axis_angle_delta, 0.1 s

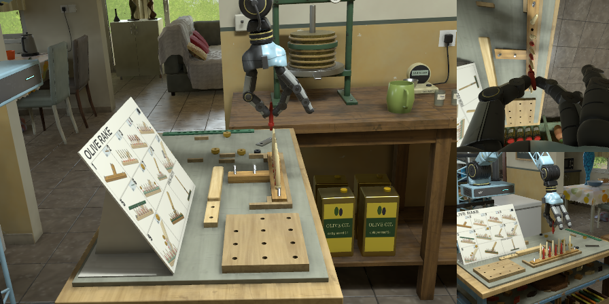R 866 34 222, 11 0 -99, 99 2 11, 4, tips 0 -15 175, 30 99 175, 0 12 177, -30 98 175. Base. Camera 835 -1228 565, -6 94 -34, 100 5 -5

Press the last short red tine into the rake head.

position: 0.5 5.1 1.1; rotation: 0.57 0.62 0.55 0.1; gripper: 0.0; thumb: 0.0 2.9 -1.7; index: 0.0 0.0 0.0; middle: 0.0 -4.5 -3.0; ring: 0.0 0.0 0.0
